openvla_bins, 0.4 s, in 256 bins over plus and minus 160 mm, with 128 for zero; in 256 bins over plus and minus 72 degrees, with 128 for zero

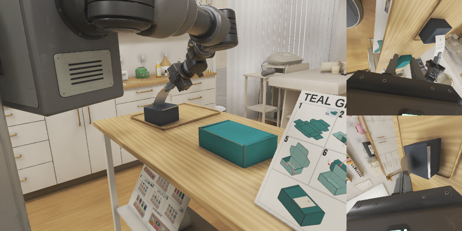R -25 -117 1201, -55 43 72, 45 87 -18, 0. L -282 -93 1085, 74 66 12, 53 -68 51, 33. Base. Camera 1271, -5 -96 -28

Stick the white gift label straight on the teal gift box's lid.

121 97 119 129 154 135 1 128 128 128 128 128 128 76 128 128 128
